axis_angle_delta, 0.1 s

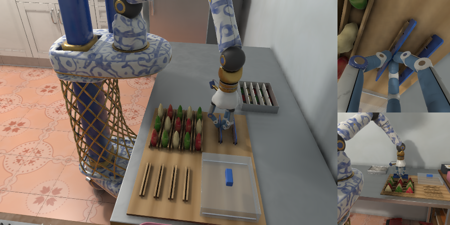R 456 -298 42, 1 -1 -100, 100 2 1, 4, tips 0 -13 147, 6 4 147, -9 5 147. Base. Camera 354 -1044 629, -10 80 -60, 99 13 2

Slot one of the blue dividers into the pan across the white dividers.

position: 0.0 0.0 0.1; gripper: 1.0; thumb: 0.0 2.4 -1.4; index: -2.3 -1.4 -2.0; middle: 2.7 -1.5 -2.1
base: 0.0 0.0 0.0
